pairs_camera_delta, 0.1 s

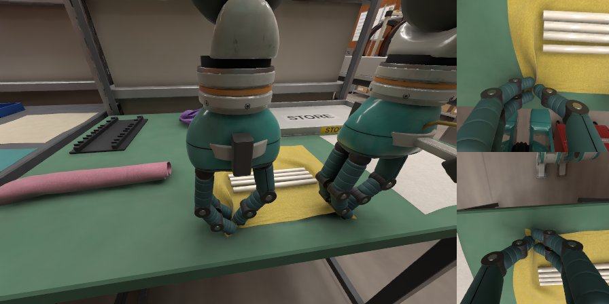R 169 72 235, -1 85 53, -99 7 -12, 0, tips 0 -6 146, 12 6 148, -12 8 148. L 6 85 216, 0 86 51, 99 -7 11, 0, tips 0 9 146, 12 -6 146, -12 -5 147. Base. Head -9 31. Camera 202, 0 -85 -52

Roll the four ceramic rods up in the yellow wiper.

R: position x=+1 y=+2 z=+1 rotation rx=-0.2 ry=+0.2 rz=-0.1 grip=+1 thumb thumb_x=+0 thumb_y=+6 thumb_z=-3 index index_x=+0 index_y=-5 index_z=-3 middle middle_x=+0 middle_y=-8 middle_z=-2 | L: position x=-2 y=+2 z=+1 rotation rx=-0.1 ry=-0.2 rz=+0.3 thumb thumb_x=+0 thumb_y=+2 thumb_z=+0 index index_x=+0 index_y=+4 index_z=+0 middle middle_x=+0 middle_y=+5 middle_z=+0 | base forward=+0 left=+0 turn_left=+0.0
